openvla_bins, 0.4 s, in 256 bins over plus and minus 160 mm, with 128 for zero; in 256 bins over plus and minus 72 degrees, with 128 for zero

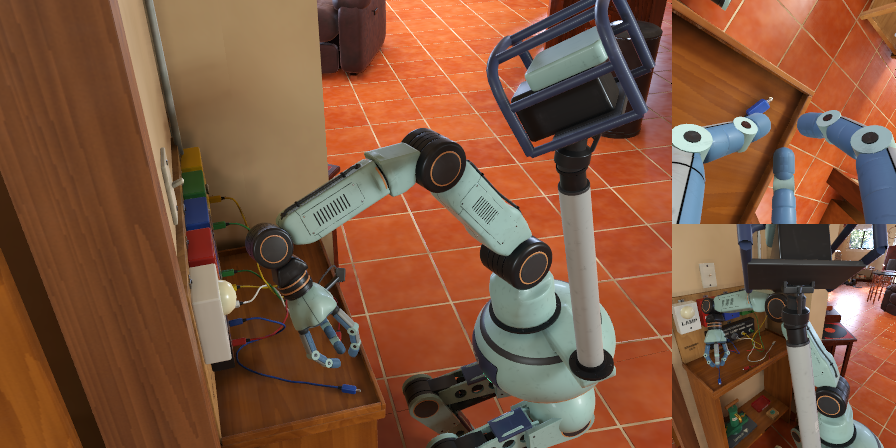R 11 240 1212, 51 81 30, 19 24 -95, 25, tips 0 -21 146, 18 10 147, -18 10 147. Base. Camera 966, -5 -83 -55

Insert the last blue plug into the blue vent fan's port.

132 164 149 133 132 119 45 128 128 128 128 128 128 128 128 128 128 128 128
